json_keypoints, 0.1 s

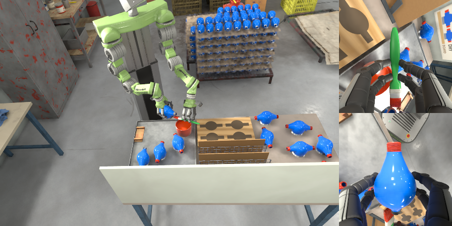R 415 -30 160, 3 22 -97, -53 83 18, 69, tips 18 -43 146, 18 42 146, -18 42 146, -18 -43 146. L 589 54 180, 42 -42 -81, 32 -76 56, 12, tips 18 12 145, 18 -16 146, -18 -11 145, -18 11 145. Base. Camera 1538 -410 1396, -65 23 -73, 45 88 -12
{"right": {"points": [411.5, -56.5, 277.1, 438.4, -66.7, 152.3, 391.5, 7.6, 168.1], "thumb": [18.5, -43.4, 146.4], "index": [18.4, 41.9, 146.1], "middle": [-18.4, 41.7, 146.1], "ring": [-18.4, -43.2, 146.1]}, "left": {"points": [539.5, 104.6, 276.4, 594.5, 41.8, 188.7, 584.2, 66.2, 170.7], "thumb": [18.3, 12.3, 145.5], "index": [18.4, -15.7, 146.1], "middle": [-18.4, -11.2, 145.4], "ring": [-18.4, 10.6, 145.3]}, "base": [0.0, 0.0, 0.000]}

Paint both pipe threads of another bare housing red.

{"right": {"points": [411.4, -56.6, 279.0, 434.4, -60.5, 155.6, 395.3, 1.4, 168.7], "thumb": [18.3, -9.0, 137.6], "index": [23.4, -11.1, 125.1], "middle": [-13.4, -11.3, 125.1], "ring": [-13.4, 10.8, 125.0]}, "left": {"points": [540.6, 96.5, 285.5, 593.6, 38.2, 194.4, 587.2, 53.4, 183.1], "thumb": [18.2, -19.6, 124.7], "index": [17.4, 30.3, 114.1], "middle": [-18.9, 32.6, 111.1], "ring": [-18.4, -31.4, 115.2]}, "base": [-0.2, -0.1, 0.000]}
